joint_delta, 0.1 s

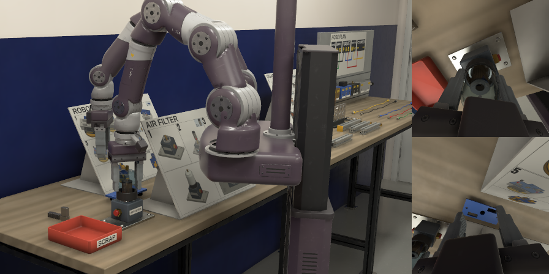R joints -2 26 27 89 -1 39 1, 470 -174 156, -1 -1 -100, 4 -100 1, 54. L joints -29 24 31 107 1 18 -35, 352 27 103, 0 -1 -100, -89 -46 0, 53. Torso joints 760. Base. Camera 11 1606 595, 8 -97 -21, -100 -9 3

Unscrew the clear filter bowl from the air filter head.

L495501501498477502800494
